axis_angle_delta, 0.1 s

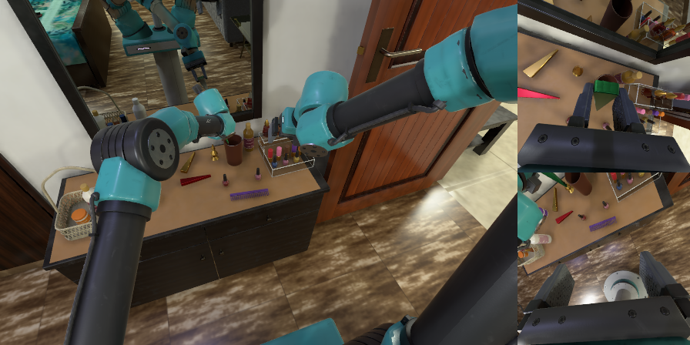R 520 -269 427, 49 6 -87, -24 -95 -21, 94. L 872 -133 271, 65 -15 -75, 5 -97 24, 30. Camera 45 -25 868, 64 -21 -74, -31 -95 0

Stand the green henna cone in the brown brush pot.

right position: 0.0 0.0 0.0; rotation: 0.92 -0.10 0.39 0.1
left position: 1.7 -3.6 -0.2; rotation: 0.63 -0.60 -0.50 12.1; gripper: 2.8
